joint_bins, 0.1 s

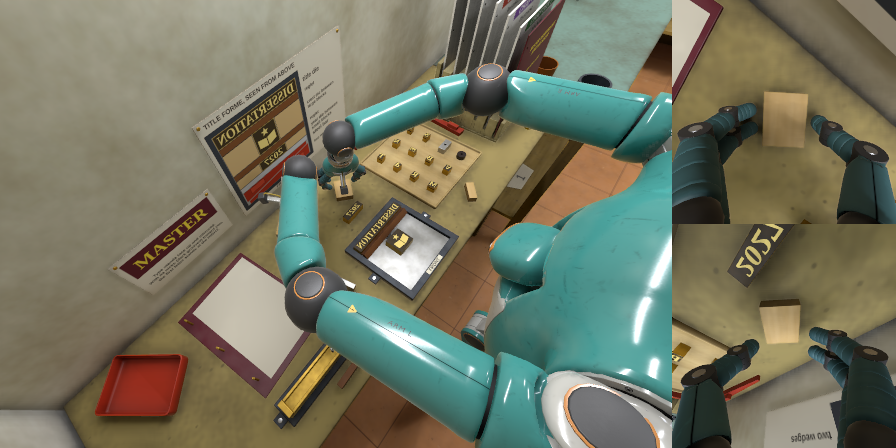R joints 96 23 -83 59 74 -82 10, 608 -50 60, 23 -21 -95, 66 75 0, 55, tips 0 -37 145, 12 35 146, -12 35 147. L joints 87 30 -75 58 -114 78 -6, 642 139 27, 26 18 -95, 58 -81 0, 60, tips 0 39 145, 12 -38 146, -12 -37 146. Torso joints 471. Base. Camera 214 351 740, 39 -35 -85, -76 -64 -8

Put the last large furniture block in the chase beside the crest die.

128 128 128 128 128 128 128 112 128 128 128 128 128 128 128 128 128 128 127 128 126 128 127 127 122 128 128 128 128 128 128 128 128 128 128 128 128 128
